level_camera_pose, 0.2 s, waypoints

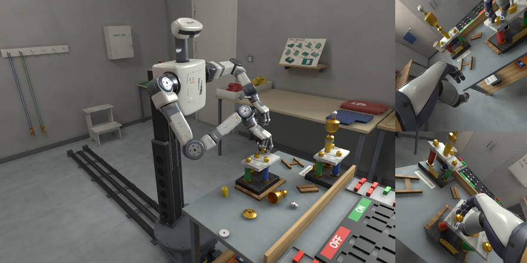R 324 605 1182, 6 100 -3, 82 -6 -57, 17, tips 15 30 124, 24 63 126, 6 63 125, -10 42 56, -22 42 51. L 371 572 1473, 0 100 0, -68 0 73, 35, tips 15 -22 124, 24 -72 125, 6 -72 126, -10 -40 66, -21 -39 60. Base. Camera 775, -1 38 92, 100 3 0
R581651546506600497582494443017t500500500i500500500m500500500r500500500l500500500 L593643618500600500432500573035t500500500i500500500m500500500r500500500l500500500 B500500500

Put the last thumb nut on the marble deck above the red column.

R581651545505600496568494427003t500503499i500497499m500498499r500501500 Lt500501500
